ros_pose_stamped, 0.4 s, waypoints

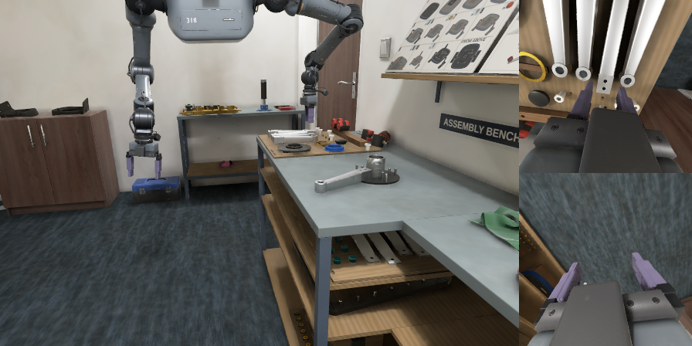R 171 -295 -10, 4 -11 -99, -21 -97 10, 94. L -222 468 101, 0 0 -100, -100 3 0, 45. Base. Camera 1425 -28 363, -94 13 -30, 15 99 -3
right_pose: {position: {x: 0.1713, y: -0.2948, z: -0.0100}, orientation: {x: 0.993, y: -0.103, z: 0.024, w: 0.055}}
right_gripper: {position: 0.0940}
left_pose: {position: {x: -0.2223, y: 0.4682, z: 0.1009}, orientation: {x: -0.697, y: 0.717, z: -0.002, w: 0.001}}
left_gripper: {position: 0.0448}
base: {forward: 0.0000, left: 0.0000, turn_left: 0.000}

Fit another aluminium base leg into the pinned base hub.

right_pose: {position: {x: 0.1714, y: -0.2950, z: -0.0098}, orientation: {x: 0.993, y: -0.103, z: 0.024, w: 0.055}}
left_pose: {position: {x: -0.2219, y: 0.4695, z: 0.0580}, orientation: {x: -0.697, y: 0.717, z: -0.001, w: 0.001}}
left_gripper: {position: 0.0408}
base: {forward: 0.0001, left: -0.0001, turn_left: 0.000}
